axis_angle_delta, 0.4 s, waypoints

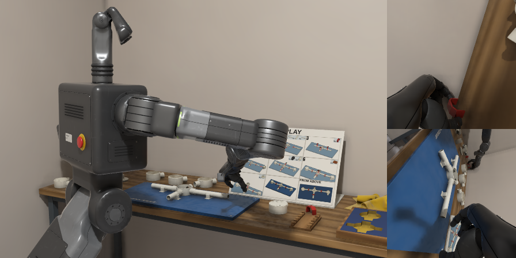R 492 -55 83, 59 7 -80, -9 100 2, 33, tips 15 14 124, 15 80 125, 6 44 74, -10 40 66, -21 39 59. L 497 711 27, 16 50 -85, -98 2 -17, 21, tips 14 -22 124, 14 -73 125, 6 -44 63, -10 -42 57, -22 -40 52. Base. Camera -590 -1275 540, 58 80 -15, 81 -59 -1

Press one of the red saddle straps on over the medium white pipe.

right position: 5.6 -7.9 0.1; rotation: 0.02 -0.16 -0.99 8.6; gripper: 3.3; thumb: 0.0 0.0 0.0; index: 0.0 0.0 0.0; middle: 0.0 -0.1 0.0; ring: 0.0 0.0 0.0; little: 0.0 0.0 -0.1
left position: -0.6 -2.5 4.0; rotation: -0.15 0.06 0.99 0.6; gripper: 0.6; thumb: 0.1 -2.0 -0.5; index: 0.3 1.9 -0.4; middle: 0.0 0.0 0.0; ring: -0.1 -0.1 -0.1; little: 0.0 -0.1 -0.1
base: 0.0 0.0 0.0
